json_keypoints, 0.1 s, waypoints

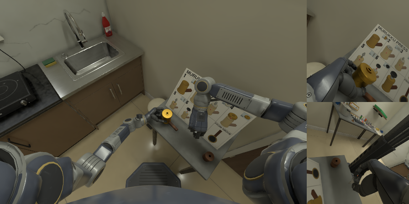R 312 -214 174, -1 0 -100, -99 11 1, 18, tips 15 30 125, 24 62 126, 6 63 125, -10 43 56, -22 42 51. L 451 -79 47, -16 -95 -25, -99 17 0, 34, tips 15 -13 124, 15 -79 125, 6 -45 63, -10 -43 56, -22 -42 51. Base. Head 0 57. Camera 103 -1 763, 54 0 -84, 0 -100 0
{"right": {"points": [313.4, -213.7, 294.0, 331.2, -216.2, 173.9, 293.4, -212.1, 174.2], "thumb": [15.5, 29.8, 124.6], "index": [24.1, 62.5, 125.8], "middle": [6.2, 63.3, 124.8], "ring": [-9.9, 43.2, 55.6], "little": [-21.7, 41.6, 50.7]}, "left": {"points": [470.8, 35.0, 77.2, 424.4, -74.7, 46.7, 477.8, -84.0, 46.8], "thumb": [15.4, -12.7, 124.4], "index": [15.4, -79.2, 125.2], "middle": [6.1, -44.6, 62.6], "ring": [-9.8, -43.0, 56.0], "little": [-21.9, -42.1, 50.7]}, "base": [0.0, 0.0, 0.000], "head": [0.001, 0.999]}

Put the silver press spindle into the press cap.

{"right": {"points": [386.9, -143.7, 293.9, 398.8, -142.6, 173.9, 375.3, -146.1, 173.9], "thumb": [17.2, 44.9, 120.5], "index": [22.7, 53.9, 123.4], "middle": [6.0, 57.9, 122.9], "ring": [-10.1, 43.5, 55.4], "little": [-21.3, 41.6, 50.7]}, "left": {"points": [471.7, 34.6, 77.5, 431.9, -75.9, 46.2, 470.6, -82.9, 46.3], "thumb": [17.8, -38.7, 119.5], "index": [17.5, -54.1, 120.4], "middle": [6.1, -44.6, 62.5], "ring": [-10.0, -42.9, 55.9], "little": [-21.2, -41.3, 51.4]}, "head": [0.008, 0.996]}
